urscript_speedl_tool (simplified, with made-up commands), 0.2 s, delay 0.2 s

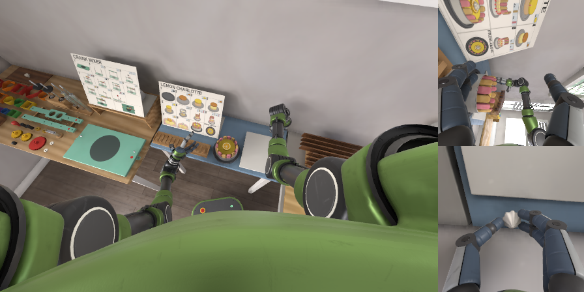R 383 878 519, -1 99 11, -100 -2 9, 23, tips 0 -20 145, 12 20 147, -12 20 146. L -147 781 401, 66 -1 75, 0 -100 0, 116, tips 0 67 146, 12 -66 147, -12 -65 147. Base. Camera 933, 0 91 42, 100 0 0

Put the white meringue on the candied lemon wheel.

right: speedl(in_tool([0.061, 0.192, -0.071, -0.02, 0.00, -0.36]), a=5)
right: rq_move(238)
right: set_thumb([0.000, 0.000, 0.000])
right: set_index([0.000, 0.000, 0.000])
right: set_middle([0.000, 0.000, 0.000])
left: speedl(in_tool([0.000, 0.000, 0.000, 0.00, 0.00, 0.00]), a=5)
left: rq_move(20)
left: set_thumb([0.000, 0.000, 0.000])
left: set_index([0.000, 0.000, 0.000])
left: set_middle([0.000, 0.000, 0.000])
set_base([0.000, 0.000, 0.00])
